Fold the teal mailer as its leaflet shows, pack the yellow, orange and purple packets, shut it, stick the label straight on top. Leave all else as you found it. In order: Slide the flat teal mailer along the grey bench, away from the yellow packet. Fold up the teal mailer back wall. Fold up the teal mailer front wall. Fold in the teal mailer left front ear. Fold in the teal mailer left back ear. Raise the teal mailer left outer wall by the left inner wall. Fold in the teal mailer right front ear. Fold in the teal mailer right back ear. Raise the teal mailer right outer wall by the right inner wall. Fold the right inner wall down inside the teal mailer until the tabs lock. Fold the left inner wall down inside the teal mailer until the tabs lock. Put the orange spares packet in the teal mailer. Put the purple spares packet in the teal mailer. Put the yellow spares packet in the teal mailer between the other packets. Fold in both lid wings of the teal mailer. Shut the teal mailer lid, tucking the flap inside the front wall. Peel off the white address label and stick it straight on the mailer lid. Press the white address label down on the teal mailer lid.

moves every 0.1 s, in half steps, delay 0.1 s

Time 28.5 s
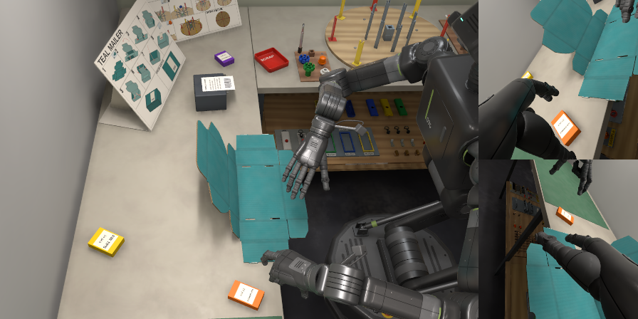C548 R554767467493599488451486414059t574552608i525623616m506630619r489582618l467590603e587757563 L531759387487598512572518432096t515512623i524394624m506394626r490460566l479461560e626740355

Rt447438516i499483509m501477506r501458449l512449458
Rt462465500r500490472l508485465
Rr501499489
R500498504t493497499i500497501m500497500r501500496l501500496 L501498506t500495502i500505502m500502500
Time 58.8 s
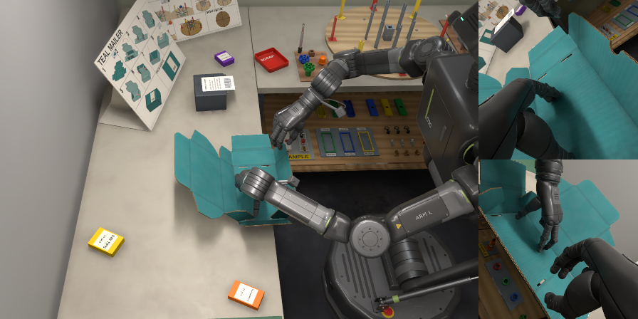C548 R541767506481598492414479453028t515526624i524568625m506568625r490540566l478539560e602754587 L515787467498600501511501401096t515511623i524396625m507397624r490460566l479461559e583747407

R514516537495538504500 L502522497m499498502
R509518534495536504500
R503512521496522502500 Lt500499500m498498502
Lm498497502
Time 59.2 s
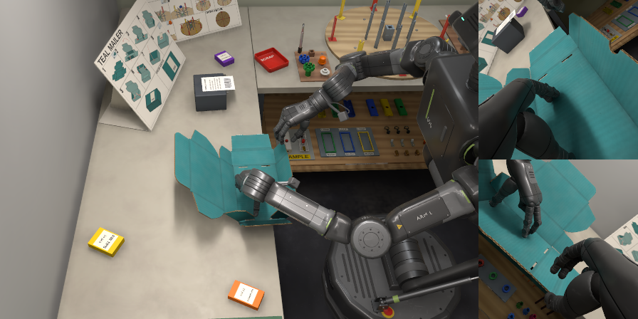C548 R543770512476597493406476475028t515526624i524568625m506568625r490540566l478539560e608758589 L515787467498600501511502401096t515511623i524396625m507397624r490460566l479461559e583747407

R498500499500502500500
Lm498497502
Lm498497502
Lm498496502
